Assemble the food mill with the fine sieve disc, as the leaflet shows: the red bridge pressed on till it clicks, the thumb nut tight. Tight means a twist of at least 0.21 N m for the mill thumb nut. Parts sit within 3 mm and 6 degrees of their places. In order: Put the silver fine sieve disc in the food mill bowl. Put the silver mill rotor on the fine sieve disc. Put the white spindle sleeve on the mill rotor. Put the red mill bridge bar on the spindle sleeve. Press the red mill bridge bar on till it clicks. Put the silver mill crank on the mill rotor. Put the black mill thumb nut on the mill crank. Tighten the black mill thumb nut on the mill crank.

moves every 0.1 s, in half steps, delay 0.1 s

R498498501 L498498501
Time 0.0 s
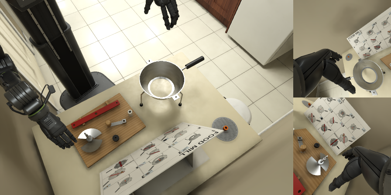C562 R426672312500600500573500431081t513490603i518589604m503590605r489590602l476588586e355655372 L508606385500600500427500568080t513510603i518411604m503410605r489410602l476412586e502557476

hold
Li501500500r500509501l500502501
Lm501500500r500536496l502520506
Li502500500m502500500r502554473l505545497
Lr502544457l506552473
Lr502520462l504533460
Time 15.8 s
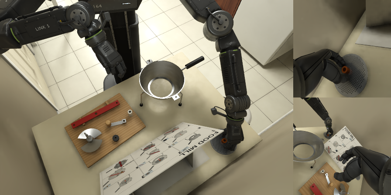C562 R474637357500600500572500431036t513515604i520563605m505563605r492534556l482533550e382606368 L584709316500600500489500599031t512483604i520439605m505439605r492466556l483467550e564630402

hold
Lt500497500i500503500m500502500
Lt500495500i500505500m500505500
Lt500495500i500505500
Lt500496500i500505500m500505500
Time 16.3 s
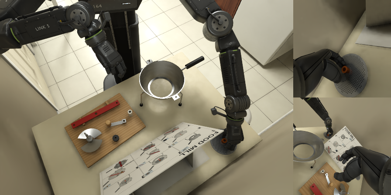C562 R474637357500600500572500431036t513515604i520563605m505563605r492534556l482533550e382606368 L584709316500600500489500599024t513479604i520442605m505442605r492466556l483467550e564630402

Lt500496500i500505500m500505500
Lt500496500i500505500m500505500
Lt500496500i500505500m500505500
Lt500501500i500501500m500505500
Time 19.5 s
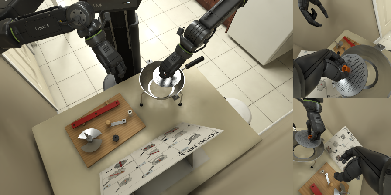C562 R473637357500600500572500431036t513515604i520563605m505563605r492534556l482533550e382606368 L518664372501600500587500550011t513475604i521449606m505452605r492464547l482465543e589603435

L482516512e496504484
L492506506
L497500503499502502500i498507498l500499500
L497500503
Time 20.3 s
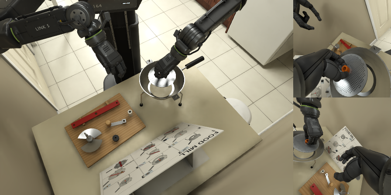C562 R474637357500600500572500431036t513515604i520563605m505563605r492534556l482533550e382606368 L515667374500600500589500545011t513475604i520449606m505452605r492464547l481465543e588603432

L502540499
L501552498
L500564500
L498572501
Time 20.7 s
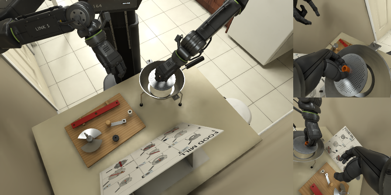C562 R474637357500600500572500431036t513515604i520563605m505563605r492534556l482533550e382606368 L516674373496600504589502545012t513475604i520449606m505452605r492464547l481464543e588605431

L498576501
L497576503e489524474
L499564504
L499550504
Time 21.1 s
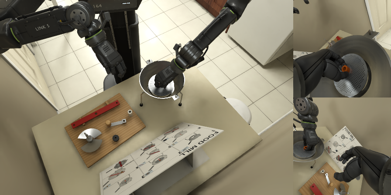C562 R474637357500600500572500431036t513515604i520563605m505563605r492534556l482533550e382606368 L515686373496600504589502545012t513475604i520449606m505452605r492464547l481464543e586610428

hold
L499514502
hold
hold
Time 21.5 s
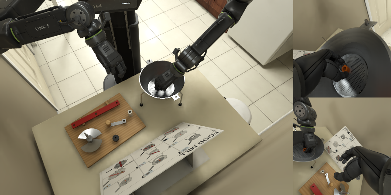C562 R474637357500600500572500431036t513515604i520563605m505563605r492534556l482533550e382606368 L516691373496600504589502545011t513475604i520449606m505452605r492464547l481464543e585612426

hold
hold
R487514486500510500500t500505500i500495500m500495500e491488504 Lt500496499i499504499m500501500
R473530470500522500500e479478509 L498498501t499500500i500501500m500501500
R457548453500536500500t500505500i500495500m500495500e470472512 L498496501t500501500i500499500m500499500
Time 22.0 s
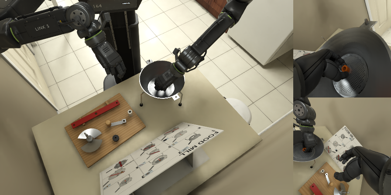C562 R473638356500600500571500429031t513517604i520561605m505561605r492534556l482533550e382606368 L516691373496600504589502545012t513475605i520448606m505452606r492464547l481464543e585612426

R448558442500544500500t500502500i500499500m500499500e467472514 L498492501t500502500i500498500m500498500
R441566436498548499500t500511498i500495499m500495498r500500498l500500499e473474513 L499472502500498500500t500502500i500498500m500497500
R440568431498548499500t500501500i500499500m500499500r500500499l501500500e478486511 L503446503500494500500t500503500i500497500m500497500
R440568431498550499500t501510498i500494499m500494499r500500499l500500499e484506506 L522416502499484498500t500507500i500492500m500489500r500500501l501502502
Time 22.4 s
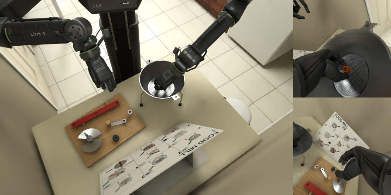C562 R465647347500600500552500415019t513525604i520556605m505556604r492534555l482533550e377602370 L516689373496600504589502546017t512478605i520446606m505450606r492464547l481464543e585611426

R440566431500550500500t500496501i500501500m500502501r500500501l500500501 L545394504499472496500t500508500i500490500m500487500r500502505l500501503
R440568431500550500500e498510501 L572386503499462496500t500505500l500502504e518470555
R440568431500550500500i500503501m500503501e502512499 L590388505499458496500r500501503l500501502e525472605
R440568431498550501500e505514497 L602392506499456498500r500500502l500500501
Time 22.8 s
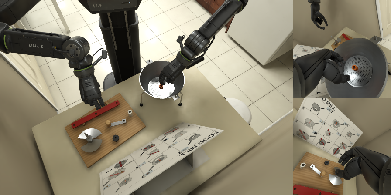C562 R456658336500600501528501404021t513523604i520556605m505557605r492534555l482533550e375603371 L523673373498600502581501558035t512485605i520437606m505437606r492466552l482466546e589605435

R441568429498550501500 L607394505499456498500r500500502l500500501
R440568431498550501500 L609396506501456498500i500500499
R442570432498550499500 L609396504501456498500r500500503l501501503
R444566434498548499500 L609396504499456496500
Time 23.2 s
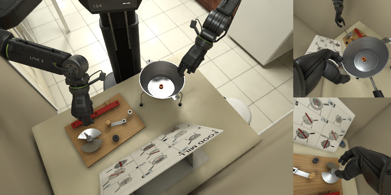C562 R447669324500600500501500400023t513522604i520557606m505557605r492534556l482533551e375606371 L540657374498600501565501576036t512485605i520436606m505436606r492466554l481467548e591603453

R448560440500544500500 L605398504499456496500
R464542459500532500500 L592410505499462496500
R479524478 L576428505499470498500
L549454503501480498500
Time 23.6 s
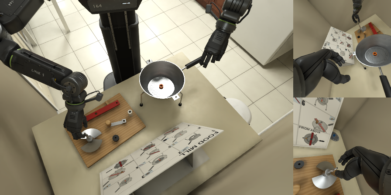C562 R440678315500600501479501402023t513522604i520557606m505557605r492534556l482533551e378612370 L556642374500600500547500588036t512485605i520436605m505436606r492466556l482467550e591604464

hold
L508488502
hold
hold
